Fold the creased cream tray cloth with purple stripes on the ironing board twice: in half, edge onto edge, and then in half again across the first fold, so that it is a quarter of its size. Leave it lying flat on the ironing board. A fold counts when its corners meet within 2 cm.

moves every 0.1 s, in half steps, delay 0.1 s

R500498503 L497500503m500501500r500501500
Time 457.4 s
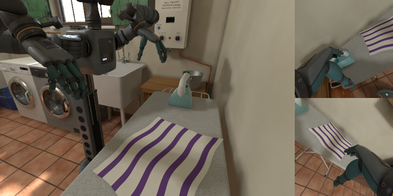C525 R447534343500600500593500463096t515488623i521606624m504606625r487607622l472604602e366504376 L507526419500600500407500537096t515512623i521394624m504394625r487393622l472396602e510478491

R508506497498500496500t500503501i500499500m500499500r500498500l500498501 L502508491497504497500t500497501i500502501r500502500l500501501
R521518489497500492500t500511503i500495502m500497501r500495500l500496502 L508522473494512495500t500489503i500505502m500503501r500505500l500504502
R535528478495500488500t500505501i500495501m500495500l500497502 L514536454491520492500t500496501i500504501m500505500r500505500l500503502
R548536470493500486500t500503501i500495501m500495500r500495500 L517546441488526487500t500497501i500504501r500504500
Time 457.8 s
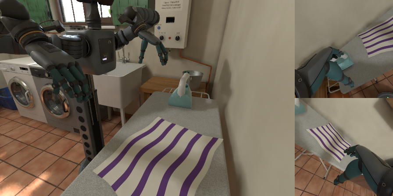C525 R451537341504600499593496464095t515494625i521603625m504605626r488603622l472601604e366505375 L508529414503600497410503542095t515506625i521398625m504396626r487397622l472398604e511480489

R552540468493500483500t500501499i500495500r500495500l500496502 L520550435486528485500t500499499m500504499r500505500l500504502
R552542468492500482500t500503500i500496500m500495500r500495500l500497501 L520552432485528487500t500497500i500499499m500505500r500505500l500503501
R553542467490500481500i500496500r500495500l501494503 L520552432483528485500i500503498m500505500r500505500l500503501
R553542467490500481500t500504500i500496500m500495500r500495500l500495502 L520552432483528485500t500497499i500504498m500506500r500505500l500501501
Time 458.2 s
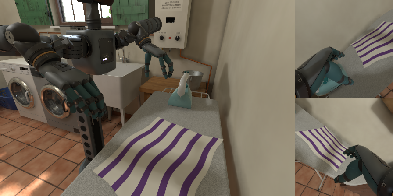C525 R463546333517598494592482464085t515497625i521596626m504599625r488597622l472598606e370506370 L514541398511598486421517559085t515503625i521404627m504402625r488403622l472402605e514488484

R553542467492500482500i500496500m500495500r500495500l500494503 L521554433485530487500t500497500m500505500r500505500l500505503e505548473
R554542465492500482500i500496500m500495500r500495500l500499501 L521554431485530487500t500496500i500500499m500505500r500505500l501506503e504552474
R554542465492502482500t500503500i500496500m500495500r500496500l500498501 L521554431483528485500t500495500i500502500m500504500l501502501e501556472
R554542465490502481500m500495500 L520554432483528485500t500493500i500505500m500501500l500502501
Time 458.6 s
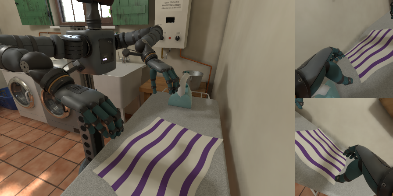C525 R476556325530595488588468466077t515500625i521591626m504593625r488591622l472593608e378509363 L519553382517595473439531573076t515500625i521408625m504408625r488409621l472407608e515499478

R553540467490500481500t500503500m500497500 L520552435483528485500t500481500i500512500m500504500
R550540467492500482500t500503500 L521550436485528487500t500499500i500501500m500501500
R542534473495500485500t500502500i500499500m500499500 L516542445486524488500t500504500i500497500l500501500e486572474
R533524481495500488500t500511500i500493500m500496499 L512532460489518491500e483568480
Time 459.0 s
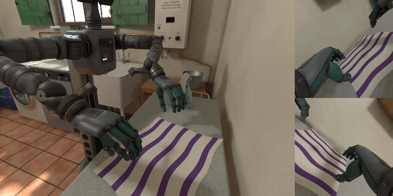C525 R489565317542589484583454468070t515504625i521589626m504589625r488590622l472591608e388512356 L524564367519590460459544580061t515489625i521415625m504411625r488410622l472408608e514513471

R519512490t500499500i500500499m500499500 L509518478492510493500
Rt500509500i500496500m500498500 L502504494
Rt500495499i500504500m500502500 L499500502
Rt500497499
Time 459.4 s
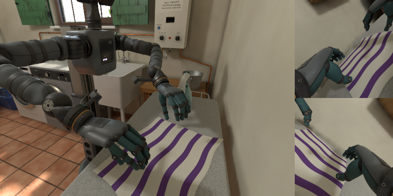C525 R493568314546587482581451469062t515510625i521586625m504587625r488589622l472591608e393515354 L526568362520587455466549580070t515496625i521411625m504411625r488410622l472409608e512522469

Ri500503500m500502500
hold
L499498504
L498496506
L498496506
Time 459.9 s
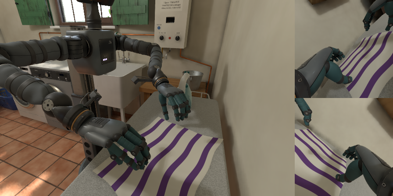C525 R493568314546587482581451469069t515505624i521589625m504589625r488589622l472591608e393515354 L526568362520587455466549580070t515496625i521411625m504411625r488410622l472409608e512522469

hold
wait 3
R499500504498500499500
hold
hold
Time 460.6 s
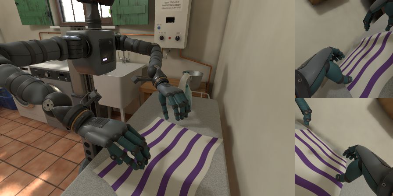C525 R493568314546587482581450469069t515505624i521589625m504589625r488589622l472591608e393515354 L526568362520587455466549580070t515496625i521411625m504411625r488410622l472409608e512522469

Re507496495
hold
hold
Re510492495
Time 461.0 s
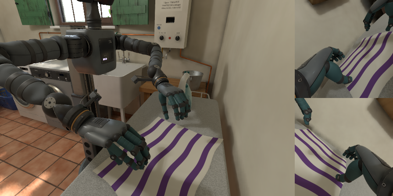C525 R493568314546587482581450469069t515505624i521589625m504589625r488589622l472591608e393515354 L526567362520587455466549580070t515496625i521411625m504411625r488410622l472409608e512522469

Re510492495
Re510490495
Re510490495
Re510488495
Re511488496
Re512486495
Re512484495
Re512484495
Re514482493
Re514480493
R496506505e504502498 L495508506
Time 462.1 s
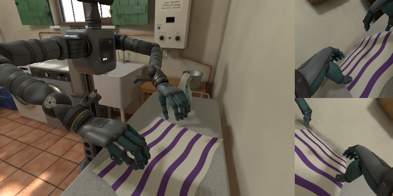C525 R493568314546587482581450469069t515505624i521589625m504589625r488589622l472591608e393515354 L526568362520587455466549580070t515496625i521411625m504411625r488410622l472409608e512522469

R492516506e504506498 L489518506e497528500
R492522506e504508498 L489522506e494538500
R495524506e507508498 L495520506e494532500
R497522503e518494492 L499520504e494528498
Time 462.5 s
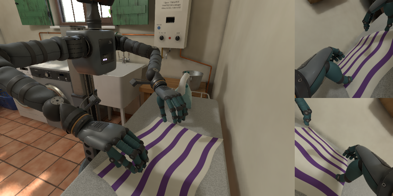C525 R492571315546587481581450469069t515505624i521589625m504589625r488589622l472591608e392516354 L524572362520587455466549580070t515496625i521411625m504411625r488410622l472409608e512527470

R499526504 L500522503e490526496
R501526508 L497518503e491522495
L497508503e494512495
Le495506496
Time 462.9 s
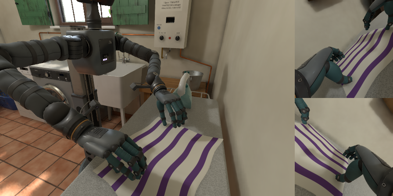C525 R491575314546587481581450468069t515505624i521589625m504589625r488589622l472591608e394515353 L524575363520587455466549580070t515496625i521411625m504411625r488410622l472409608e511532470

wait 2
Rt502499501
Lt501501499
Rt503498501
hold
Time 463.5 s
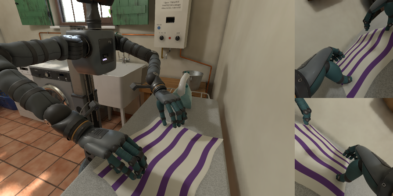C525 R491576315546587482581450469068t513506625i521589625m504589625r488589622l472591608e395515353 L524576363520587455466549580069t515495624i521411625m504411625r488410622l472409608e510533470

R500504506t504498500e504508501 Lt501502500
Re504508498
R502504507
Re507502498 L499500502
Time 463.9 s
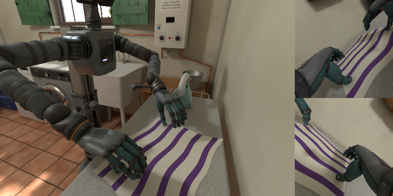C525 R491576314546587482581450469068t514506625i521589625m504589625r488589622l472591608e394516353 L524576363520587455466549580069t515495624i521411625m504411625r488410622l472409608e511533470

Rt504498500e507502498
Re506502500
Re497518503 Le496502499
R494502510t505498500e486526509 L491500511500498500500
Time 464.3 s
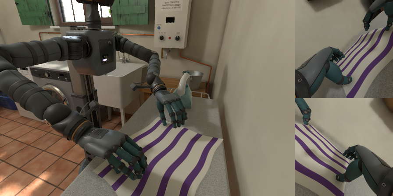C525 R491575314546587481581450469069t514505625i521589625m504589625r488589622l472591608e394516353 L524576363520587455466549580070t515495624i521411625m504411625r488410622l472409608e511533470

R489502522501496498500e476538516 L477500523500494500500t501503500e498524517
R484504536501490498500t503497499 L467500535499492502500e499536526
R480504549501486498500 L459498544497490500500e500532527
R478502552501484498500t501495499e465544528 L455498548498488499500
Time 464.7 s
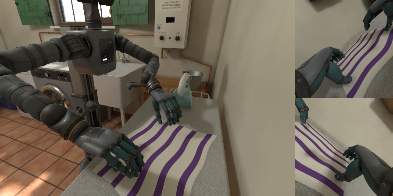C525 R489576317547587483582450472066t517508624i521589625m504589625r488589622l472591608e390522355 L519576368521587456462549578069t515494624i521411625m504411625r488410622l472409608e511537474

R477500544501486498500t501494500 L455500548500488500500t501504500
R477500538500486500500t500493500 L455500545502488501500
R475500537502488501500t500492500 L456500544502488501500
R474500539502488501500t500492500 L455502543500488500500
